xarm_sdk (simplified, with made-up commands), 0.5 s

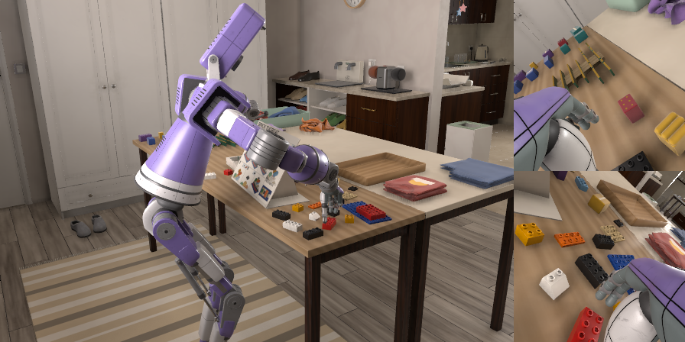R 410 -281 846, 0 0 -100, 68 73 0, 79, tips 15 0 124, 24 93 125, 6 94 125, -10 40 66. L 378 701 888, 0 0 -100, 21 -98 0, 96, tips 15 12 123, 21 -106 124, 4 -106 125, -13 -107 122. Base. Camera -249 -1687 1498, 26 92 -30, 96 -28 -3
right.set_servo_cartesian([410.0, -280.8, 845.8, -179.9, 0.1, 137.3])
right.set_gripper_position(696)
right.move_thumb(15.2, -0.2, 124.1)
right.move_index(23.9, 93.2, 125.2)
right.move_middle(6.3, 93.7, 125.1)
right.move_ring(-9.8, 40.4, 66.1)
left.set_servo_cartesian([378.1, 700.9, 888.4, 179.8, -0.2, 12.2])
left.set_gripper_position(850)
left.move_thumb(15.0, 12.0, 123.1)
left.move_index(21.1, -105.7, 124.2)
left.move_middle(4.0, -106.2, 125.3)
left.move_ring(-12.5, -106.9, 121.5)
base.move(0.0, 0.0, 0.0)

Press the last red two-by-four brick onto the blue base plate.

right.set_servo_cartesian([411.3, -280.3, 821.2, -179.8, 0.1, 137.3])
right.set_gripper_position(693)
right.move_thumb(15.5, 0.2, 124.1)
right.move_index(23.2, 93.2, 125.2)
right.move_middle(6.3, 93.1, 125.1)
right.move_ring(-9.8, 40.4, 65.5)
left.set_servo_cartesian([378.1, 700.8, 888.2, 179.9, -0.2, 12.2])
base.move(0.1, -0.1, 0.0)
